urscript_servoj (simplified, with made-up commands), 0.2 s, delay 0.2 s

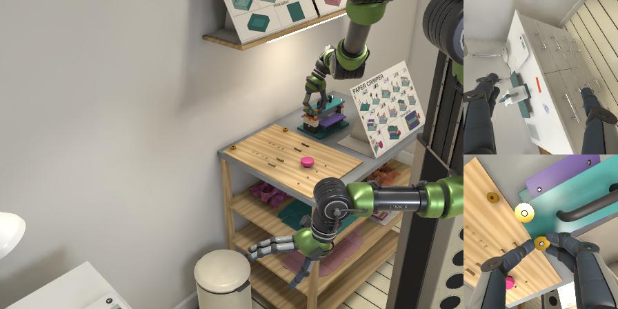R joints 98 29 52 35 -95 69, 60 -749 134, -5 0 -100, -98 -21 5, 14, tips 0 -16 144, 12 16 145, -12 14 145. L joints -5 -26 121 0 -85 0, 416 191 198, 76 -7 -65, -64 6 -76, 126, tips 0 75 145, 12 -74 147, -12 -74 147. Torso joints 838. Base. Camera 556 946 996, -6 -85 -52, -99 11 -6
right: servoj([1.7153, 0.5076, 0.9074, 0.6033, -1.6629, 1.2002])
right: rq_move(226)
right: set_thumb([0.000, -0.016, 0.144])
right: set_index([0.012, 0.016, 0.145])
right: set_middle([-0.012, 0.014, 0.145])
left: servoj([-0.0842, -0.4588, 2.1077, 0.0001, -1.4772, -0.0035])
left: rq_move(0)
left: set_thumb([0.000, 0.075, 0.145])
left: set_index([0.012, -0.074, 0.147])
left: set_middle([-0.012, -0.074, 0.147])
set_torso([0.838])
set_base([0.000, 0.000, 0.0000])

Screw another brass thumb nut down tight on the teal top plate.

right: servoj([1.7035, 0.3184, 1.2027, 0.5649, -1.1662, 2.0646])
right: rq_move(254)
right: set_thumb([0.000, -0.004, 0.139])
right: set_index([0.012, 0.007, 0.142])
right: set_middle([-0.012, 0.005, 0.142])
left: servoj([-0.0847, -0.4596, 2.1080, 0.0002, -1.4762, -0.0033])
set_base([0.000, 0.000, -0.0004])
